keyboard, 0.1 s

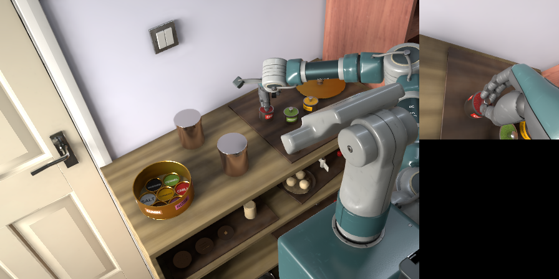R 69 835 1001, -1 100 0, -5 0 100, 7, tips 15 37 124, 24 59 125, 6 59 125, -10 40 62, -21 39 56. Base. Camera 900, -10 69 72, 99 14 0

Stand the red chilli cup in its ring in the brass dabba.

> r17 x7 index 0 -1 0 ring 0 1 0 little 0 0 -1
